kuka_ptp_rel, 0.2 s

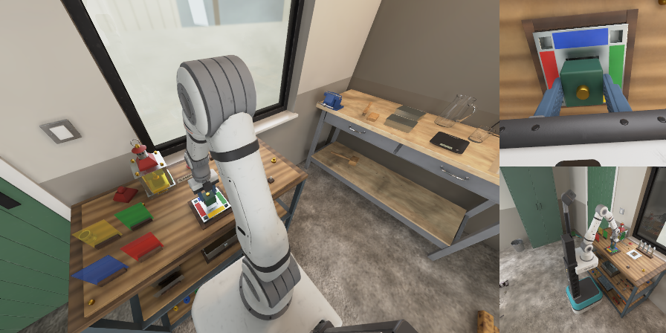R joints -2 19 127 0 34 -1, 462 17 96, -1 0 -100, 6 -100 0, 49. Torso joints 532. Base. Camera -8 105 707, 60 -39 -70, -55 -83 0

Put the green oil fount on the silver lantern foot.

PTP_REL {A1 0.17, A2 0.94, A3 0.94, A4 0.01, A5 -1.89, A6 -0.19}
GRIP(35.6)
